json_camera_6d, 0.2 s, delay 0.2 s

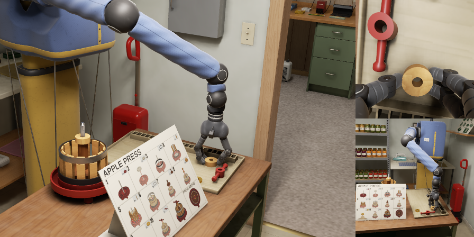R 139 167 2060, -4 93 37, -95 -15 26, 39, tips 0 -29 175, 15 33 178, -15 32 178. Camera 948, 5 -93 -37
{"arm": {"position": [0.139, 0.167, 2.060], "rotation": [-0.300, 0.343, -0.890, -0.953, -0.148, 0.264], "gripper": 0.039, "thumb": [0.000, -0.029, 0.175], "index": [0.015, 0.033, 0.178], "middle": [-0.015, 0.032, 0.178]}}

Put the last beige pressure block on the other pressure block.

{"arm": {"position": [0.140, 0.150, 2.052], "rotation": [-0.300, 0.344, -0.890, -0.953, -0.147, 0.264], "gripper": 0.024, "thumb": [0.000, 0.006, 0.160], "index": [0.015, 0.003, 0.168], "middle": [-0.015, 0.004, 0.168]}}
